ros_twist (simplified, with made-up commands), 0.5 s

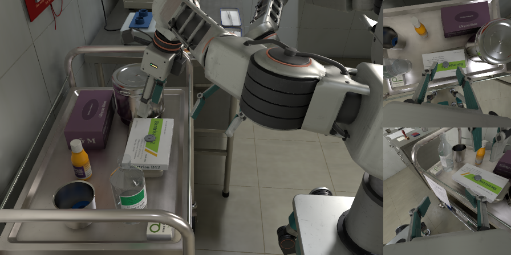R 516 -69 901, 47 66 -59, 82 -58 0, 104. L 674 -63 958, 29 -9 -95, -30 -95 0, 56. Camera 512 688 1489, 6 -78 -63, -100 -7 0

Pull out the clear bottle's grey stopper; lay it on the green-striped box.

right_twist: {linear: {x: 0.000, y: 0.000, z: 0.000}, angular: {x: 0.00, y: 0.00, z: 0.00}}
right_gripper: {position: 0.104}
left_twist: {linear: {x: -0.001, y: -0.001, z: 0.005}, angular: {x: 0.00, y: 0.00, z: 0.00}}
left_gripper: {position: 0.056}
